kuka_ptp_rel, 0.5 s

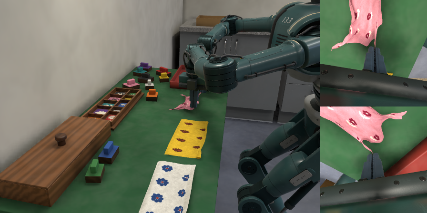R joints 82 32 -94 109 -99 84 25, 403 -84 29, 0 1 -100, 79 -61 -1, 2. L joints 76 34 -86 107 79 -88 -26, 418 98 32, -1 -3 -100, -99 15 1, 1. Torso joints 313. Base. Camera 275 1178 490, 23 -89 -40, -97 -25 0

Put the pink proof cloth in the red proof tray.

R: PTP_REL {A1 2.09, A2 1.52, A3 -1.54, A4 0.10, A5 1.70, A6 -1.07, A7 -20.93}
R: GRIP(0.0)
L: PTP_REL {A1 0.13, A2 1.66, A3 0.31, A4 1.66, A5 -0.19, A6 -0.83, A7 4.58}
L: GRIP(1.1)
